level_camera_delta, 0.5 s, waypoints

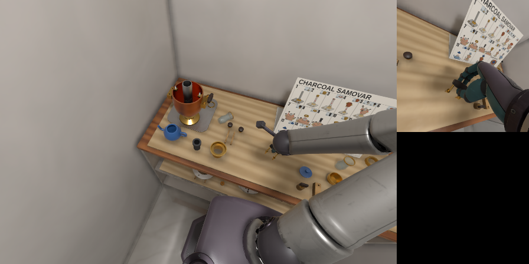R 328 704 340, -4 100 -3, 72 5 69, 14, tips 15 32 124, 24 61 125, 5 60 125, -10 43 56, -22 41 51. Base. Camera 858, 0 86 51, 100 0 0

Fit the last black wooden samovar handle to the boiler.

R495499501500500499486t503527488i498487495m500484492r500500500l500500500 B484579502
